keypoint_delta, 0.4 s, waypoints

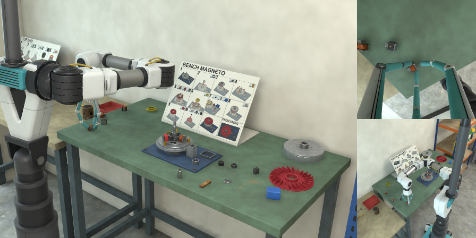R -377 762 1772, 0 100 0, -26 0 -97, 27, tips 0 -21 199, 17 10 199, -17 10 200. Base. Camera 791, 0 38 92, 100 -1 0

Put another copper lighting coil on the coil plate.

R500503500499500496501500504t500499500i494496500m499500499 B500500500
